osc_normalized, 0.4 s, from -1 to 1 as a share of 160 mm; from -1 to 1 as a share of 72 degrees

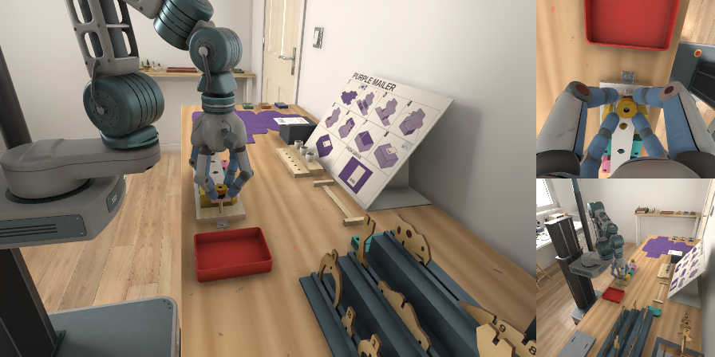R 402 -91 882, 0 0 -100, -78 63 0, 34, tips 0 -27 157, 27 0 157, 0 26 157, -27 0 157. Base. Camera 357 -639 1186, 23 86 -46, 97 -23 5

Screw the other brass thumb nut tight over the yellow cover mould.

[0.002, 0.001, -0.001, 0.000, 0.000, -0.276, 0.71, 0.000, 0.043, 0.000, -0.025, 0.000, 0.000, 0.000, -0.017, 0.001, 0.045, 0.000, 0.001, 0.000, 0.000, 0.000]
